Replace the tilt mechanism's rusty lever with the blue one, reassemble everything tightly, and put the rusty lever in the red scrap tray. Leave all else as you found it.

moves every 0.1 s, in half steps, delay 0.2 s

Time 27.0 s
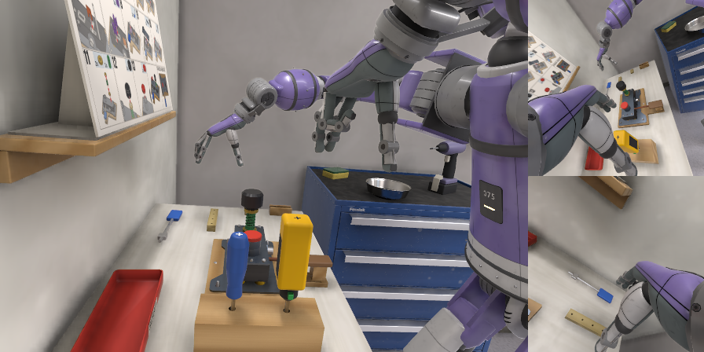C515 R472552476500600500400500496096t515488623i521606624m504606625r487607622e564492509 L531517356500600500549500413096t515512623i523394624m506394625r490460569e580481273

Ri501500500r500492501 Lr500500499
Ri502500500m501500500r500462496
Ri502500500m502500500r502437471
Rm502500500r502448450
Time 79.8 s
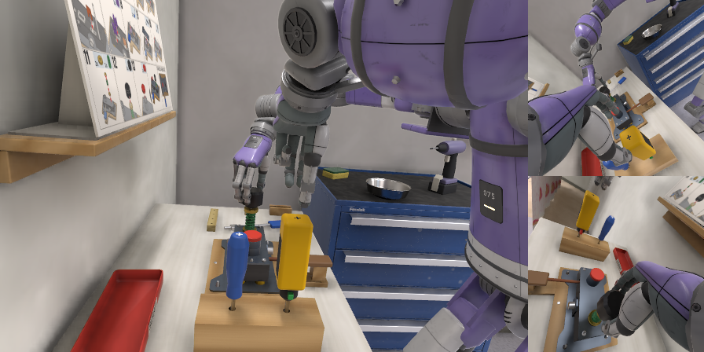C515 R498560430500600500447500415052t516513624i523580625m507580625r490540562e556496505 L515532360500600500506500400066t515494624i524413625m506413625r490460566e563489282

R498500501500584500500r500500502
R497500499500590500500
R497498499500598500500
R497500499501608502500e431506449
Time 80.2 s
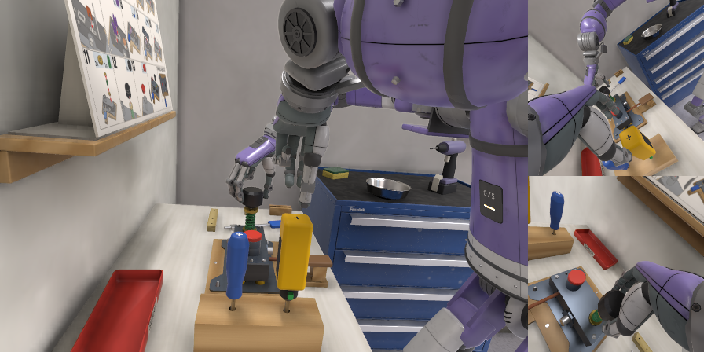C515 R498560430501600500409501459053t515513624i523580625m507580625r490540566e557497506 L515532360500600500506500400066t515494624i524413625m506413625r490460566e563489282

R498500501501614502500
R498498501501616502500
R500500500502616499500t500501500e424514416
R502502499501614497500i501499500m500499500e431492412
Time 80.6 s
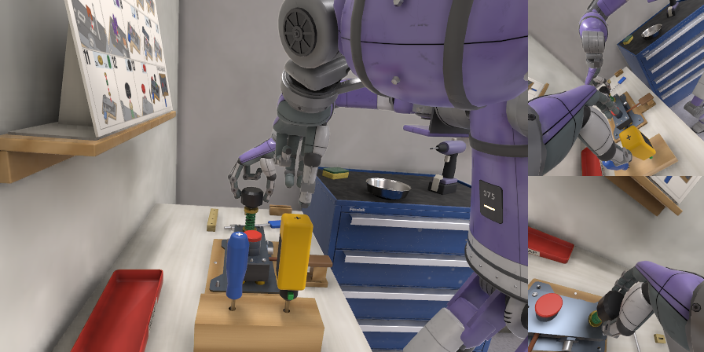C515 R498560430500600499406500533053t515513624i523580625m507580625r490540566e545499496 L515532360500600500506500400066t515494624i524413625m506413625r490460566e563489282

R500500500503584498500t500505500i501495500m500495500e451478432
R500498500503542498500t501500500i500495500
R501500502502510499500t501501500i500499500m500498500e492482488
R500500500500492500500t502509499i499497500m500497499r500500499
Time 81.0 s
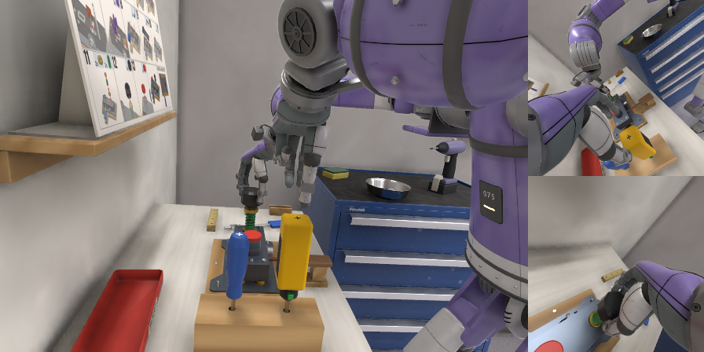C515 R498560430500600499448500585049t514514624i524577625m507577625r490540566e531498480 L515532359500600500506500400066t515494624i524413625m506413625r490460566e563489282

R500500500500458500500t502519497i499494499m499493498r500500497e515480523
R498500501500420500500t502523496i499490498m499491497
R498500501500394500500t501521496r500500497
R498500501500386500500t501522496i499489499m500490498r500500497
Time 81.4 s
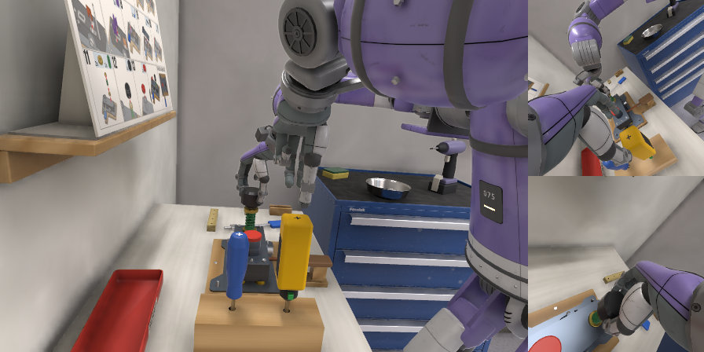C515 R498560430500600500433500574046t515516624i523576625m506576625r490540564e532495481 L515532359500600500506500400066t515494624i524413625m506413625r490460566e563489282

R500500500500386500500r500500497
R500500500500386500500i499489498r500500497
R500500500498392501500t500522496r500500497e572494556
R501500502497402499500
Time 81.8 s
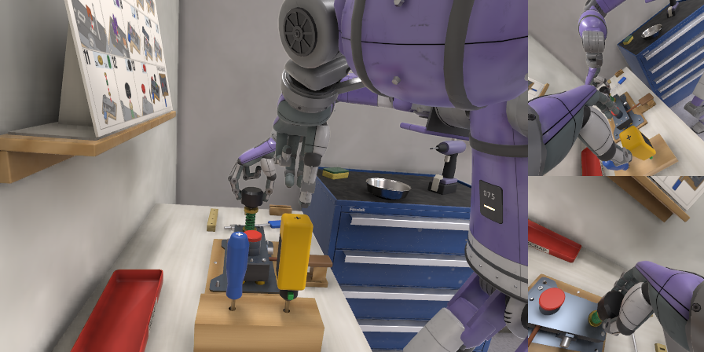C515 R498560430500600500400500504045t515516624i524576626m506575625r490540560e545494497 L515532360500600500506500400066t515494624i524413625m506413625r490460566e563489282

R501500502499412498500r500501498
R498500501499418498500
R498500501497420499500
R498500501498424501500r500501499
